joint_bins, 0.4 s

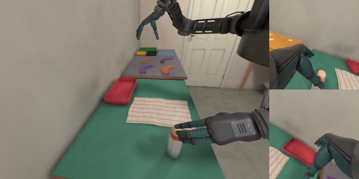R joints 83 32 -60 101 -125 99 -124, 586 -109 398, 0 0 -100, 100 0 0, 96, tips 15 -12 123, 21 106 124, 4 106 125, -13 107 122. L joints -36 21 42 137 61 -53 35, 396 403 208, 49 -57 -67, -82 -56 -13, 95, tips 15 8 124, 21 -101 126, 4 -102 125, -12 -102 122. Torso joints 359. Camera 508 703 487, 18 -86 -48, -98 -19 -4

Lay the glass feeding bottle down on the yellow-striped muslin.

128 128 128 128 128 128 128 255 128 128 128 128 128 128 128 128 128 128 128 128 107 98 114 106 166 184 99 250 128 128 128 128 128 128 128 128 128 128 128 128 129
